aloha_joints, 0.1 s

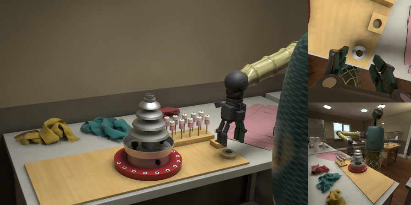R joints 109 77 53 141 79 75 -86, 449 -319 89, 0 0 -100, -49 -87 0, 70. Torso joints 775. Base. Camera -53 1019 715, 51 -79 -33, -84 -55 3
[1.903, 1.335, 0.929, 2.460, 1.371, 1.314, -1.506, 0.62, 0.775, 0.000, 0.000, 0.000]

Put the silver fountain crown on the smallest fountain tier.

[1.870, 1.312, 0.905, 2.439, 1.337, 1.277, -1.503, 0.57, 0.775, 0.000, 0.000, 0.000]
